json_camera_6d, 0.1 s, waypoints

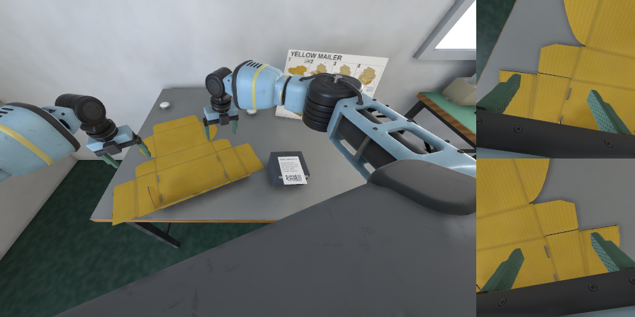R -68 -101 646, -7 64 77, 92 -26 30, 100. L -376 1 562, 7 60 80, 92 -34 18, 100. Base. Head -21 52. Camera 539, 0 -61 -79
{"right": {"position": [-0.068, -0.101, 0.646], "rotation": [-0.388, -0.728, 0.566, 0.919, -0.258, 0.298], "gripper": 0.100}, "left": {"position": [-0.376, 0.001, 0.562], "rotation": [-0.381, -0.727, 0.572, 0.922, -0.342, 0.179], "gripper": 0.100}, "base": [0.000, 0.000, 0.000], "head": [-0.372, 0.913]}

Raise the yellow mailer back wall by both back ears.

{"right": {"position": [-0.075, -0.091, 0.677], "rotation": [-0.396, -0.729, 0.559, 0.916, -0.265, 0.302], "gripper": 0.100}, "left": {"position": [-0.372, 0.010, 0.596], "rotation": [-0.381, -0.727, 0.572, 0.922, -0.342, 0.179], "gripper": 0.100}, "base": [0.000, 0.000, 0.000], "head": [-0.372, 0.913]}
